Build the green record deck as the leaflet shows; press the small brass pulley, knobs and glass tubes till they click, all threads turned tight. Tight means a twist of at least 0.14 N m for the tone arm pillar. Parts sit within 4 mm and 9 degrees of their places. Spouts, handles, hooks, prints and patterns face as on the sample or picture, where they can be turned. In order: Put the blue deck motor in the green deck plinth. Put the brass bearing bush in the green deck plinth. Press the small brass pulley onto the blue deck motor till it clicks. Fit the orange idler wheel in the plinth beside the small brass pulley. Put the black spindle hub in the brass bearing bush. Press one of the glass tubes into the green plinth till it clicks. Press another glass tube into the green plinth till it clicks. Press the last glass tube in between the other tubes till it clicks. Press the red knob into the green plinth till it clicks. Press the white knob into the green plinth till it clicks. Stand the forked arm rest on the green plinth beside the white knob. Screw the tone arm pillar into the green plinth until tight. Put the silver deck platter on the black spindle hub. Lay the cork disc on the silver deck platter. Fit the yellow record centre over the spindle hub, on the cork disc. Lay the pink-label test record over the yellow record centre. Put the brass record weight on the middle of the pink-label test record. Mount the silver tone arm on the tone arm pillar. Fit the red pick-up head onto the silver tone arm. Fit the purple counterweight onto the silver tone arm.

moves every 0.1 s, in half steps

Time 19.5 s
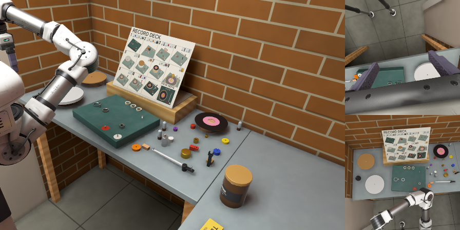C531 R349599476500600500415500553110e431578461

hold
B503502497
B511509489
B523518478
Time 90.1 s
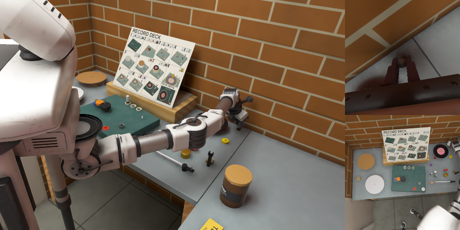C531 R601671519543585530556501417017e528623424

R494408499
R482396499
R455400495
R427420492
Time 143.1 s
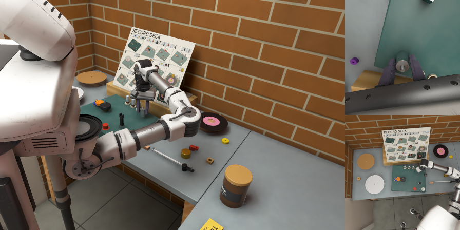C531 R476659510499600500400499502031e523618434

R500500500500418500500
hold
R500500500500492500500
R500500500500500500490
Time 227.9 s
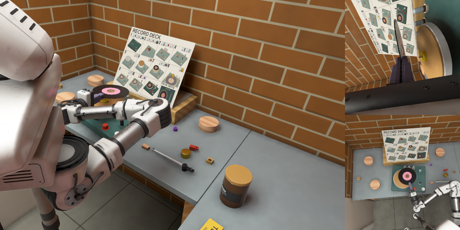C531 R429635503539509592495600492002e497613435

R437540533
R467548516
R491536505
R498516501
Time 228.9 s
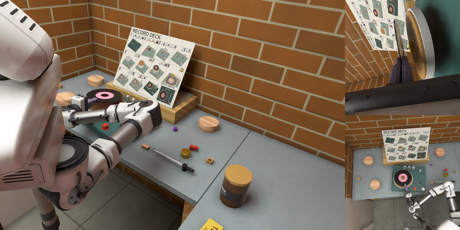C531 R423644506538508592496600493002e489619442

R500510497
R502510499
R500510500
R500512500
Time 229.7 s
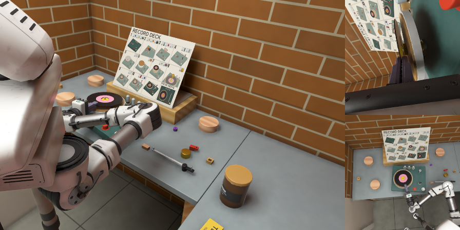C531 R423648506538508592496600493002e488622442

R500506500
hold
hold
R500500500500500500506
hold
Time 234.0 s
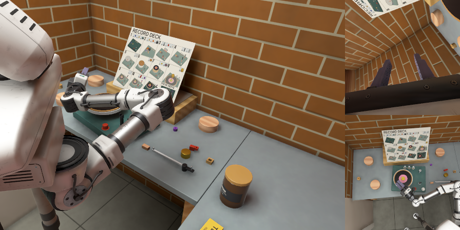C531 R408617518488493599463593502051e499602431

R484466518509460508500e540510467
R489470512508458504500e541510465
R495480507507458499500e539510463
R500488500503458495500e541514462
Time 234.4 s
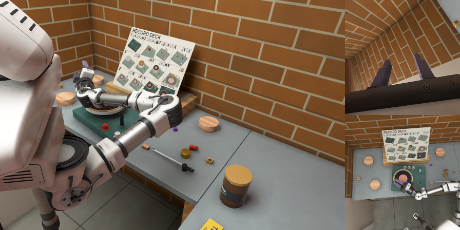C531 R406611521461486591460592497051e506604424

R508500494500460490500e541516459
R517512489497462487500e540516457
R527526486492464481500e538512454
R537540483488466476500e538510451
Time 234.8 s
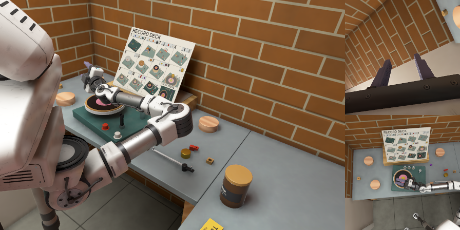C531 R409612519438493578471595486051e514606415

R549554478483470473500
R565568478478476469500
R578576476474482465500e529512453
R594582473470486463500e528506449
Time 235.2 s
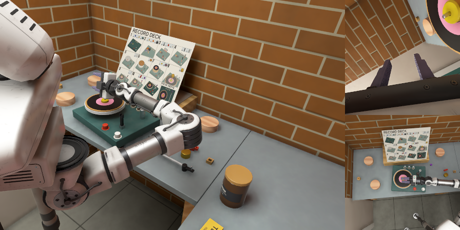C531 R421625515426517565495595469051e521609405

R610588470466492461500e525508451
R622590466464496462500e524510450
R632590460461502462500e521508452
R640588454459508461500e519510454
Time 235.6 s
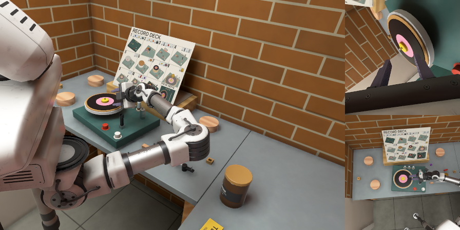C531 R446643508434551555520582447051e526611395

R646580449459512461500e516508456
R650572443460516463500e515508455
R650564438458518464500e513506456
R648554432460520466500e510502461
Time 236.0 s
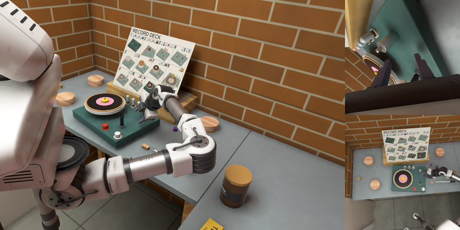C531 R476658496455579542531557424051e529614385

R641546427462522469500e508502462
R633536426463524471500e508508465
R620528426466524474500e506506469
R609520428468524477500e504502473
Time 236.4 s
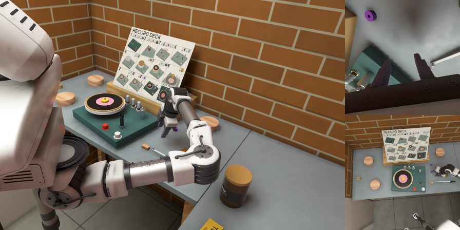C531 R503666481478595524526530408051e531615377

R597514429471522480500e504502473
R584508435475520482500e504504479
R569506442477518485500e502500480
R555504450482516487500e501502486
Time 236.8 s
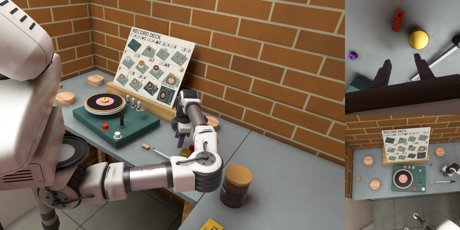C531 R521668467493599509514510401051e532616372

R544500459484512490500e501504489
R533500471488508492500e501502492
R521500481493506495500e500500497
R510500490
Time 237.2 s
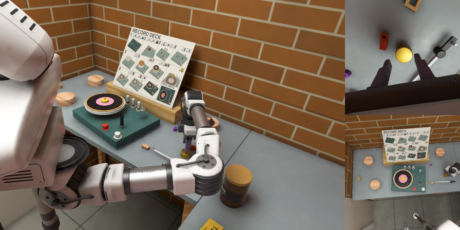C531 R528668461499600501507501400051e532616370

hold
R500500500
hold
hold
R498516501499500498500
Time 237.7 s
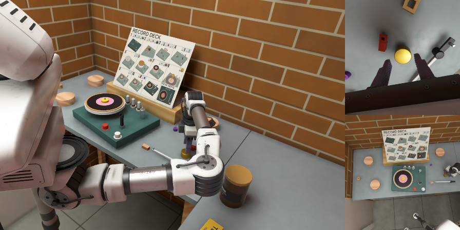C531 R529668460499600500506500400051e532616369

R498532501
R497538500
R500532500
R500528500
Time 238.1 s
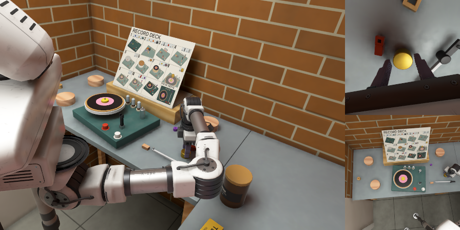C531 R528675460500600500506500400051e532619370

R500524500
R500516500
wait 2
R500500500500500500460
R500500500500500500460
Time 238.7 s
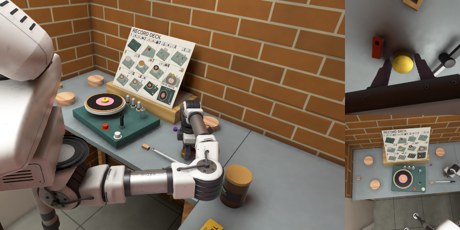C531 R528678460500600500506500400051e532621370

R500500500500500500460
hold
R500500500500500500460
R500500500500500500490
R500500500500500500490
R500500500500500500490
hold
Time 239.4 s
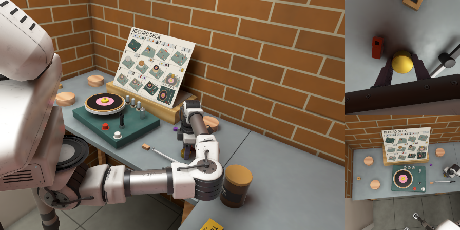C531 R528678460500600500506500400042e532621370

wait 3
R500476500
R500448500
R497416503
R489400506
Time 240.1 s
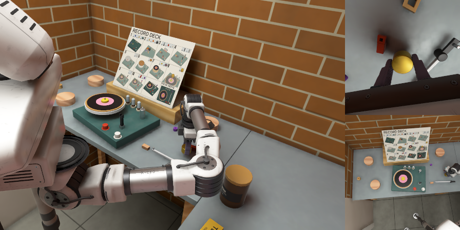C531 R528669460500600500506500400042e532616370

R469398520
R448412531
R427438543
R413462552
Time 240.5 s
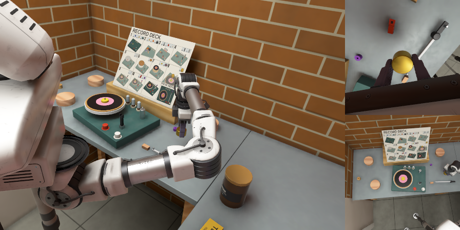C531 R519651466500600500506500400042e529606377

R404482557e481486575
R403488558e479494576
R403492558
R403492558
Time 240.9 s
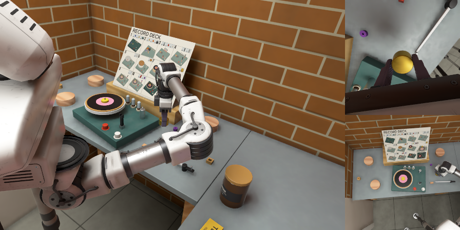C531 R500648478500600499507499400042e525604392

R403492558
R404492557
R404492557
R403492558
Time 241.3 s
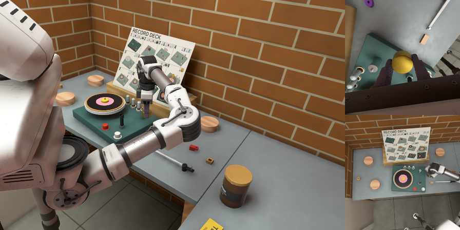C531 R480647490500600499506499400042e517601408

R403492558500500500500
R403492558
R404492557
R404492557
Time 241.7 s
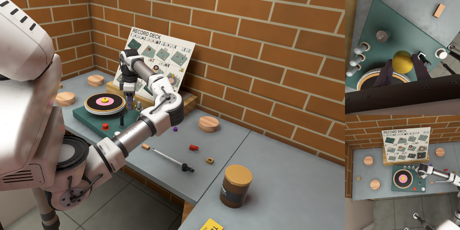C531 R460646502500600499506499400042e505600424

R404492557
R403492558
R403492558
R407492554
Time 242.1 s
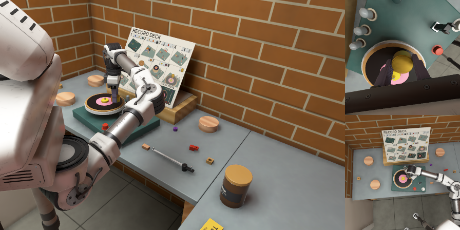C531 R441644513500600499506499400042e488600438

R423494544
R444496532
R471498518
hold
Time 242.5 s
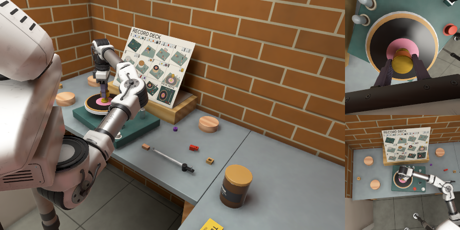C531 R428643521500600499506499400042e475600445

hold
hold
R500498500
hold
R500500500
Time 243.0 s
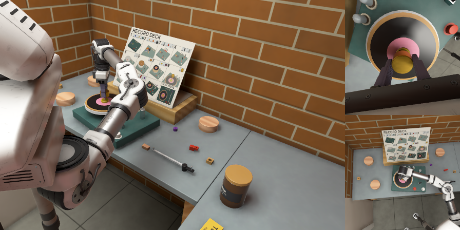C531 R428643521500600499506499400042e475600445

R500506500
R500510500
R500512500501500502500
R502510499
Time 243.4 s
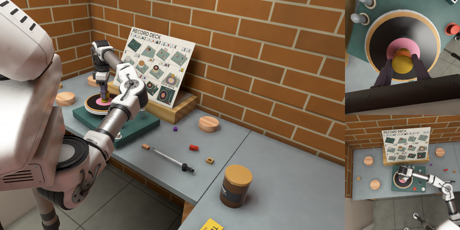C531 R428645521499600499506499400042e475601445

R502510499
R499510498
R497510500
R500510500
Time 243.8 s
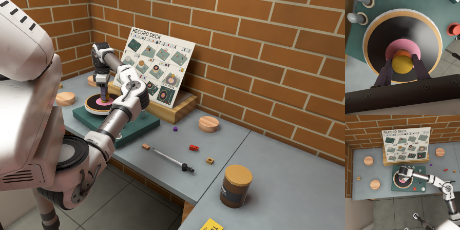C531 R428647521499600500506500400042e476602445

R500510500
hold
hold
R500500500500500500510
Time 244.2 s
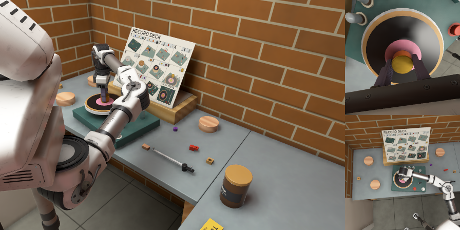C531 R428649521499600500506500400042e477603445

R500500500500500500506
hold
hold
hold
hold
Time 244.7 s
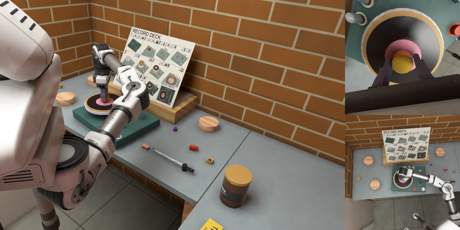C531 R428649521499600500506500400048e477603445

R500474500
R506450495500502500482
R533452471500508500500
R565472447500514500500e576484457
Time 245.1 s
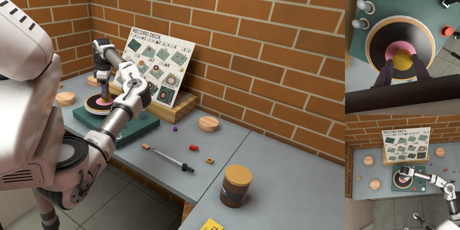C531 R432642517499600500503500400042e478599443

R587490430500518500500e602494441
R593500425500518500500e601492431
R592506423498520501500e598494424
R592508423498520501500
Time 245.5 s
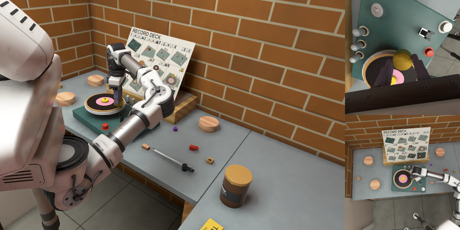C531 R451642502499600500490500401042e498598429

R594508422498520501500
R594508422500520500500
R592506423500520500500
R592506423499520498500
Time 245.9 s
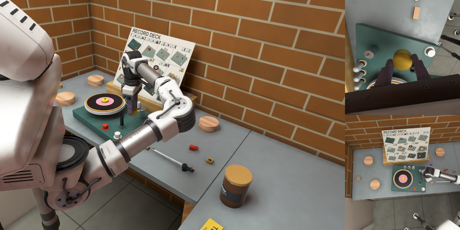C531 R469644486499600501476500403042e514597411

R592506423497520500500e556508404
R592508423497520500500
R592508423500520500500
R592508423500520500500
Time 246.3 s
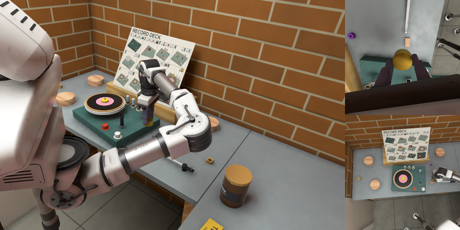C531 R488645471499600500462500407042e524598391

R591508424500520500500
R591508424499518498500
R591506424499518498500e517516404
R591508424500520500500
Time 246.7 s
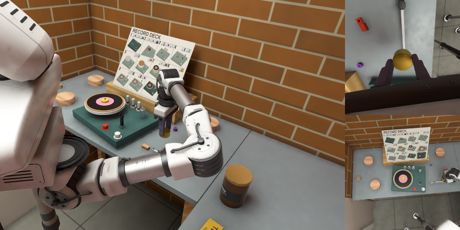C531 R506647455500600500450500413042e528600370

R591512424498520501500
R589518426500518500500
R578540434499516498500
R563564447499514498500
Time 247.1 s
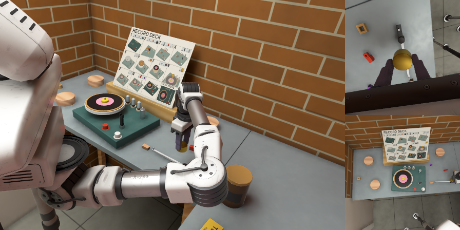C531 R523653441500600500440500420042e529605352

R537572470
R517564486500504500500
R503538497
hold
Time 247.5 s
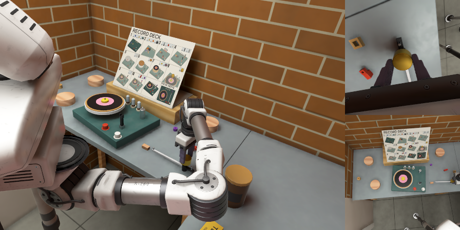C531 R527664438500600500437500422042e529610347

hold
hold
hold
R500472500e498492501
R498444501e497480505
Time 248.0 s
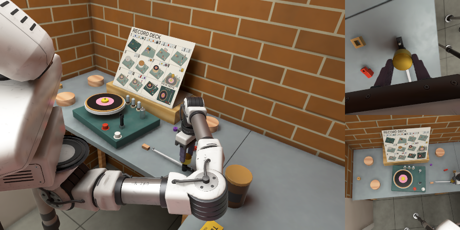C531 R527661438500600500437500422042e529610347

R488414510500498500500e494464515
R474404521500496500500
R450416543500492500500
R431440558500490500500
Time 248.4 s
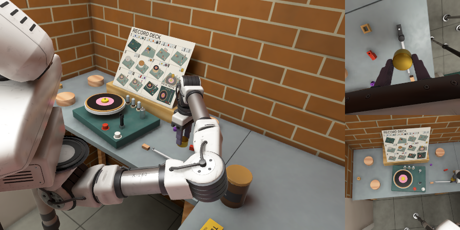C531 R519644444500600500441500420042e528602353

R417468569500488500500
R413486573501488502500
R409496576501488502500
R408498574500488500500e490492593
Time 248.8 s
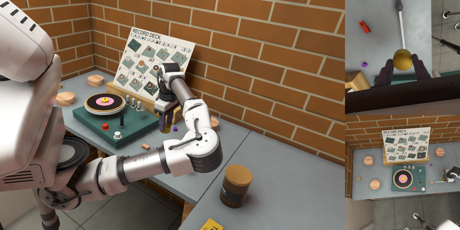C531 R502641459499600500448499415042e527597370

R408498574502488499500
R409498576503488500500
R409498576503488500500
R409498576500488500500
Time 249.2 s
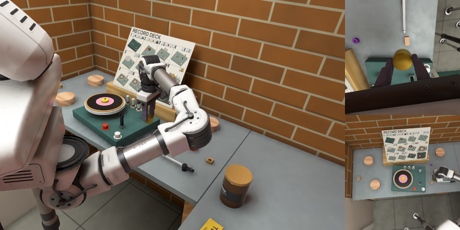C531 R483641474500600501455500411042e523595390

R411498574500488500500
R411498574501488502500
R411498574503486500500e448502591
R408498574503486500500e442506591
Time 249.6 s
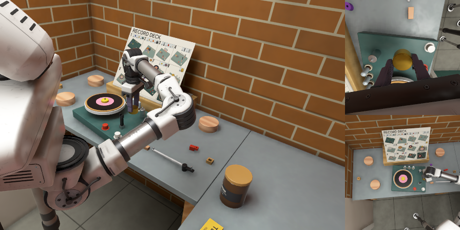C531 R465641490499600501464500407042e513594409

R408498574502488499500e435506588
R411496574502488499500
R411498574502488499500
R411498574501488502500
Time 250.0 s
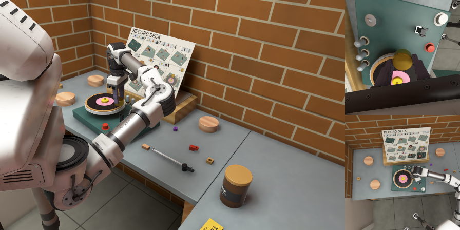C531 R447641505500600501472501404042e499595427

R411498574501488502500
R414498572503488500500
R427498559502490499500
R446498544502492499500
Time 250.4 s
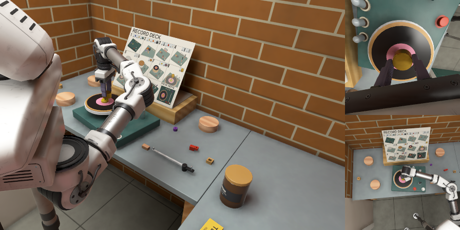C531 R431640518499600501479501402042e480597441

R472498525
hold
hold
hold
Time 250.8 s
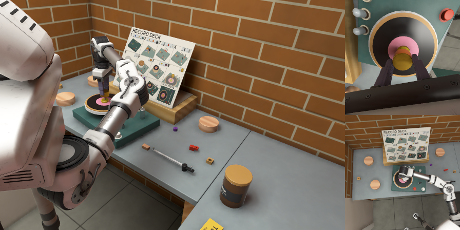C531 R428640520499600502480502402042e476597443

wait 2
R500500500
R500506500
R500510500
R500512500
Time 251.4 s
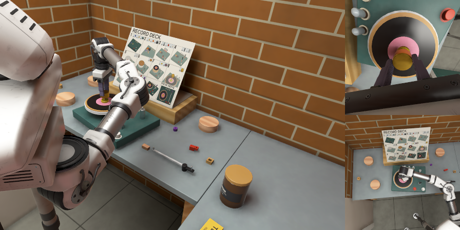C531 R428642521499600502480502402042e476598443

R500510500
R500510500
R500510500
R500512500
